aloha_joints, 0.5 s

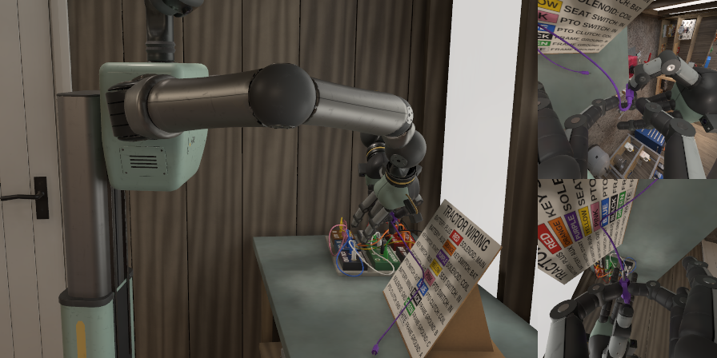R joints 100 41 -105 96 -44 26 -49, 579 -49 277, 1 64 -77, -91 -32 -27, 5, tips 0 -15 129, 23 78 145, 0 8 130, -23 77 145. L joints 91 40 -98 100 -34 19 -109, 571 -25 296, 6 -78 -62, 0 -62 78, 21, tips 0 20 145, 23 -103 129, 0 -19 146, -23 -103 129. Torso joints 858. Base. Camera 409 -1327 606, -8 98 -19, 100 8 1
[1.595, 0.700, -1.702, 1.753, -0.598, 0.336, -1.909, 0.17, 0.000, 0.020, 0.145, 0.023, -0.103, 0.129, 0.000, -0.019, 0.146, -0.023, -0.103, 0.129, 1.741, 0.709, -1.837, 1.676, -0.767, 0.461, -0.854, 0.04, 0.000, -0.015, 0.129, 0.023, 0.078, 0.145, 0.000, 0.008, 0.130, -0.023, 0.077, 0.145, 0.858, 0.000, 0.000, 0.000]

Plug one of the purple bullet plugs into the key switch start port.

[1.585, 0.679, -1.704, 1.733, -0.588, 0.329, -1.914, 0.16, 0.000, 0.021, 0.145, 0.023, -0.103, 0.129, 0.000, -0.018, 0.146, -0.023, -0.102, 0.129, 1.741, 0.708, -1.837, 1.678, -0.766, 0.460, -0.853, 0.00, 0.000, -0.011, 0.127, 0.023, 0.079, 0.145, 0.000, 0.002, 0.126, -0.023, 0.078, 0.145, 0.858, 0.000, 0.000, 0.000]
